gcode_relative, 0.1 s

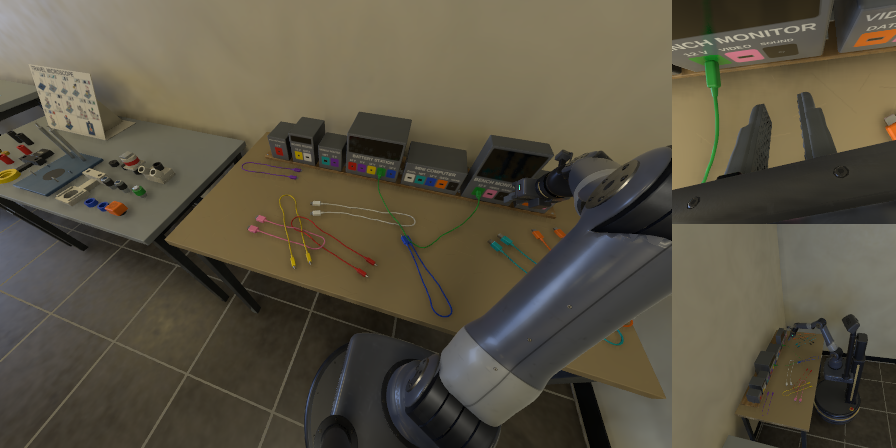R 633 -193 96, 49 8 -87, 17 -99 1, 25. Base. Camera 12 176 593, 58 19 -79, 31 -95 0

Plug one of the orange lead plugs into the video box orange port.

G91 G1 X-3.4 Y-26.0 Z0.0 A0.1 B0.0 C3.2 S30.9
